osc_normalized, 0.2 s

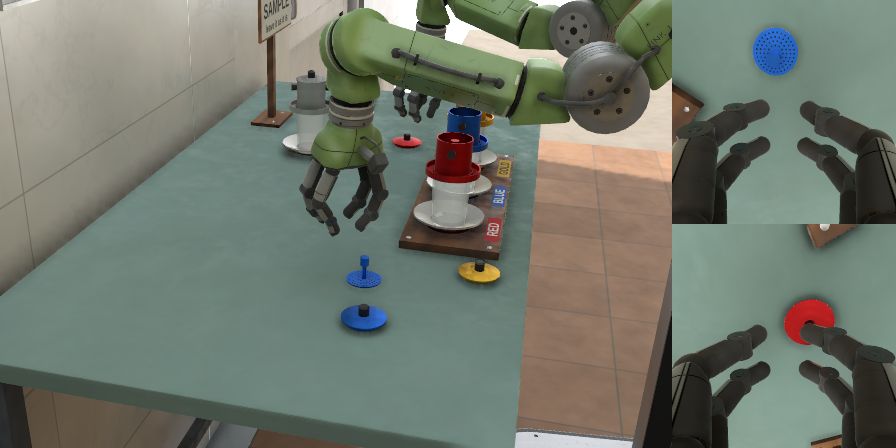R 399 -415 65, 10 -7 -99, 57 82 0, 27, tips 18 -21 147, 18 22 146, -18 21 147, -18 -21 146. L 482 164 77, 6 -10 -99, 83 56 0, 25, tips 18 20 147, 18 -20 147, -18 -20 146, -18 21 146. Base. Camera 363 1229 557, 11 -90 -42, -99 -13 2

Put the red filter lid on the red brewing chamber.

[0.004, 0.000, -0.002, 0.000, 0.000, 0.000, 0.58, 0.000, 0.000, 0.000, 0.000, 0.000, 0.000, 0.000, 0.000, 0.000, 0.000, 0.000, 0.000, 0.004, -0.001, -0.002, 0.000, 0.000, 0.000, 0.61, 0.000, 0.000, 0.000, 0.000, 0.000, 0.000, 0.000, 0.000, 0.000, 0.000, 0.000, 0.000, -0.035, -0.107, 0.104]
